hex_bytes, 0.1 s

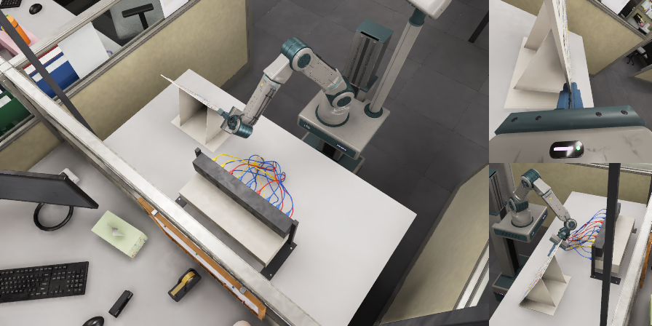R -136 1262 946, -38 56 73, 55 -50 67, 3. Base. Camera 1431, -3 88 48, 100 4 0

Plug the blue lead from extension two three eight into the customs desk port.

7C57F87B8800800800FFF800800800
